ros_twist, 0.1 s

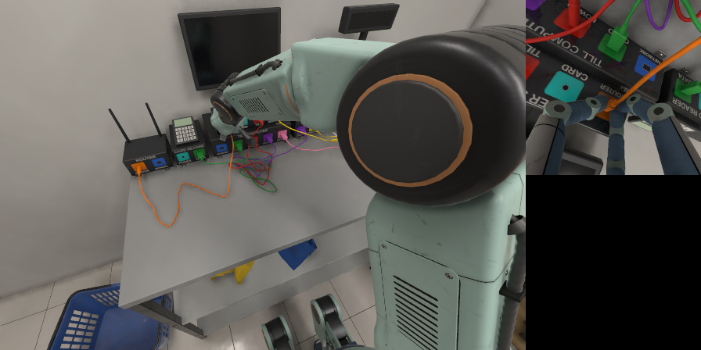R 660 95 113, 70 0 -71, 0 100 0, 4, tips 0 -15 145, 8 5 145, -1 6 143. Base. Head -21 47. Camera 88 182 491, 64 -24 -73, -35 -94 0

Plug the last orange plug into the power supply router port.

twist: {linear: {x: 0.003, y: 0.012, z: -0.001}, angular: {x: 0.00, y: 0.00, z: 0.00}}
gripper: {position: 0.033}
thumb: {thumb_x: 0.000, thumb_y: 0.000, thumb_z: 0.000}
index: {index_x: 0.000, index_y: 0.000, index_z: 0.000}
middle: {middle_x: 0.000, middle_y: 0.000, middle_z: 0.000}
cmd_vel: {linear: {x: 0.000, y: 0.000}, angular: {z: 0.00}}
head: {pan: 0.00, tilt: 0.00}
